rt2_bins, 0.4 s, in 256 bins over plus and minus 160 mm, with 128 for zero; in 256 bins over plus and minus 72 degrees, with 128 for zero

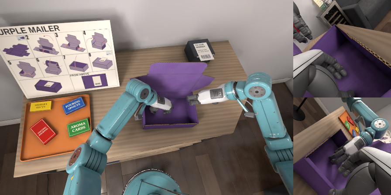R 489 -147 115, 23 0 -97, 2 100 0, 41, tips 16 19 124, 21 74 125, 4 75 125. L 488 2 17, 1 -1 -100, 3 100 -1, 35, tips 16 -23 123, 21 -71 125, 4 -75 125. Base. Camera 261 140 694, 40 -11 -91, -8 -99 8

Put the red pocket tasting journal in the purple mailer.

0 128 128 129 128 129 128 143 128 127 128 128 128 128 128 128 128 128 128 128 128 128 128 145 128 128 128 128 128 128 128 128 128 128 128 128
